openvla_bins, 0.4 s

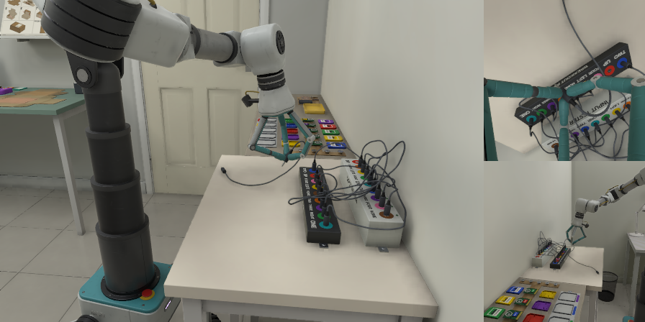R 115 13 833, 23 87 43, 90 -36 25, 8, tips 0 -10 165, 10 5 166, -9 4 166. Base. Camera 426, 0 -93 -38

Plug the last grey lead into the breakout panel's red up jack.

178 116 170 133 186 119 0 128 128 128 127 128 128 128 128 128 128 128 128
